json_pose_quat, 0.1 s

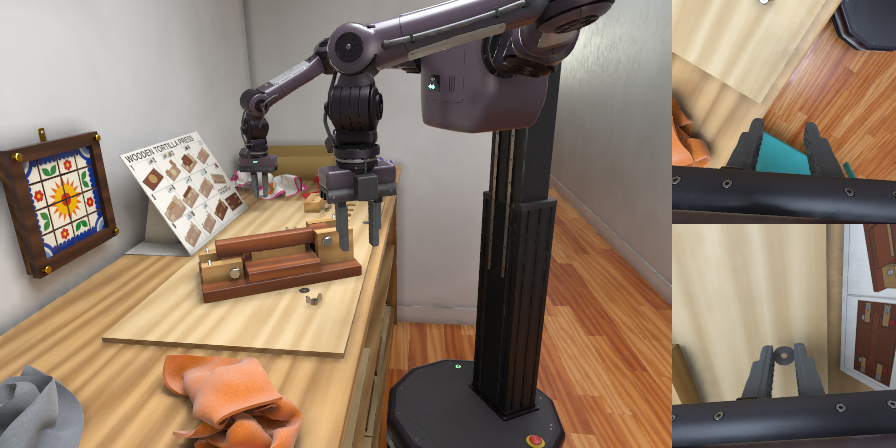R 500 -469 894, 1 0 -100, 85 -52 1, 19. L 496 336 1009, 0 0 -100, -100 3 0, 40. Base. Camera 765 993 1279, -31 -89 -32, -94 34 -4
{"right": {"position": [0.500, -0.469, 0.894], "rotation": [0.002, 0.872, 0.490, 0.002], "gripper": 0.019}, "left": {"position": [0.496, 0.336, 1.009], "rotation": [0.000, 0.696, -0.719, 0.000], "gripper": 0.040}, "base": [0.000, 0.000, 0.000]}

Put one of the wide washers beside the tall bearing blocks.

{"right": {"position": [0.493, -0.427, 0.929], "rotation": [0.000, 0.890, 0.455, -0.002], "gripper": 0.000}}
